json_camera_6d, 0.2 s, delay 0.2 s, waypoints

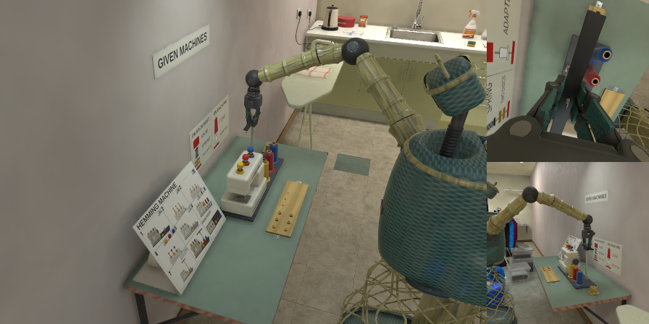R 46 -208 2013, -3 84 54, 94 20 -26, 21. Base. Camera 1933, 2 -84 -54
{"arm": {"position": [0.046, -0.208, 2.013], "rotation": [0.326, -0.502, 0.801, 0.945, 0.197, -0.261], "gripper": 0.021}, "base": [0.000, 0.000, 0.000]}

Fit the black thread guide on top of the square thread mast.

{"arm": {"position": [0.049, -0.201, 2.014], "rotation": [0.326, -0.501, 0.802, 0.945, 0.195, -0.262], "gripper": 0.000}, "base": [0.000, 0.000, 0.000]}
